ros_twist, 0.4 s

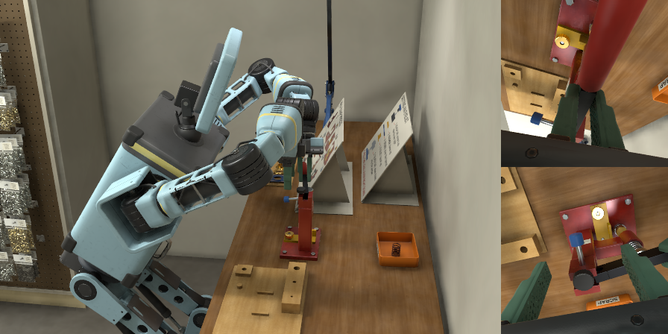R 433 -12 238, 0 0 -100, 0 100 0, 74. L 467 95 191, 6 -49 -87, 99 13 -1, 14. Base. Camera 617 -1642 1041, -16 89 -42, 99 17 -3

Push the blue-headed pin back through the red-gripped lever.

right_twist: {linear: {x: 0.000, y: 0.000, z: 0.000}, angular: {x: 0.00, y: 0.00, z: 0.00}}
right_gripper: {position: 0.074}
left_twist: {linear: {x: 0.023, y: -0.005, z: 0.000}, angular: {x: 0.00, y: -0.01, z: -0.19}}
left_gripper: {position: 0.000}
cmd_vel: {linear: {x: 0.000, y: 0.000}, angular: {z: 0.000}}
